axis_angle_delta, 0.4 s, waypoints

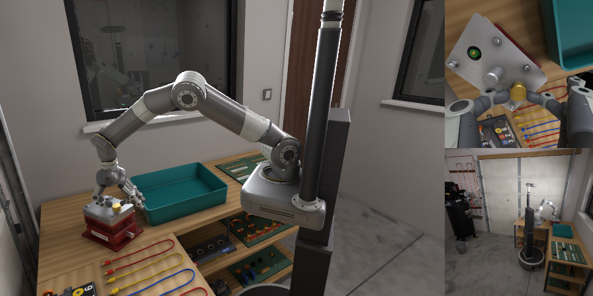R 664 236 164, 0 0 -100, -83 -56 0, 28, tips 0 -28 158, 30 102 174, 0 24 160, -30 103 173. Base. Camera -89 884 753, 37 -86 -35, -92 -40 0

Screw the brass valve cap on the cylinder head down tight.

position: 0.1 0.0 -0.1; rotation: 0.00 0.00 1.00 46.4; gripper: 3.3; thumb: 0.0 -0.2 0.0; index: 0.0 1.5 -1.1; middle: 0.0 0.3 0.0; ring: 0.0 1.6 -1.1
base: 0.0 0.0 0.1
